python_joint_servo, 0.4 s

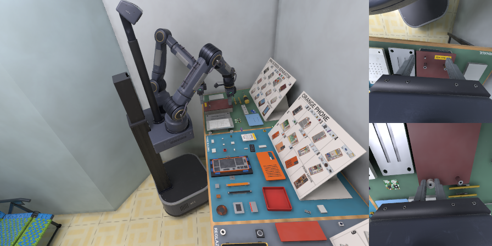R joints -8 44 9 95 -33 52 63, 486 -102 73, 0 0 -100, 42 91 0, 19. L joints -44 32 -2 117 -19 46 32, 314 -7 122, 0 0 -100, 42 91 0, 72. Torso joints 497. Base. Camera -136 -1088 766, 21 79 -57, 91 -37 -19
right.servo_j([-0.148, 0.760, 0.148, 1.664, -0.570, 0.900, 1.091])
right.gripper.move(0.019)
left.servo_j([-0.772, 0.557, -0.042, 2.040, -0.326, 0.810, 0.562])
left.gripper.move(0.072)
torso.move(0.497)
base.move(0.000, 0.000, 0.000)

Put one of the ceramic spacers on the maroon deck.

right.servo_j([-0.146, 0.776, 0.140, 1.670, -0.578, 0.876, 1.097])
right.gripper.move(0.000)
